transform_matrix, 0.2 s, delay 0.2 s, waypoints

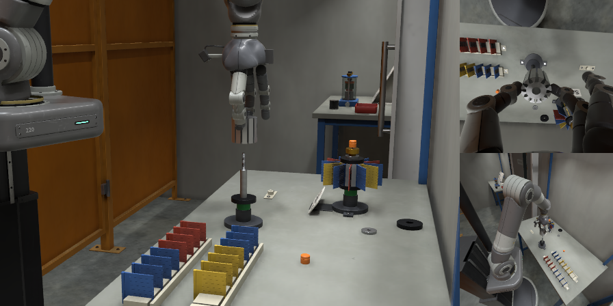R 379 378 1111, 0 1 -100, -40 92 1, 51, tips 0 -38 175, 30 96 176, 0 36 178, -30 95 176. Base. Camera 1180 -692 1296, -61 77 -20, 79 62 0
matrix: -0.918 -0.398 0.001 0.379 -0.398 0.918 0.006 0.378 -0.004 0.005 -1.000 1.111; gripper: 0.051; thumb: 0.000 -0.038 0.175; index: 0.030 0.096 0.176; middle: 0.000 0.036 0.178; ring: -0.030 0.095 0.176
base: 0.000 0.000 0.000

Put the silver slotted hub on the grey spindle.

matrix: -0.921 -0.390 0.005 0.387 -0.390 0.921 -0.002 0.368 -0.004 -0.004 -1.000 1.100; gripper: 0.036; thumb: 0.000 -0.013 0.168; index: 0.030 0.095 0.176; middle: 0.000 -0.003 0.164
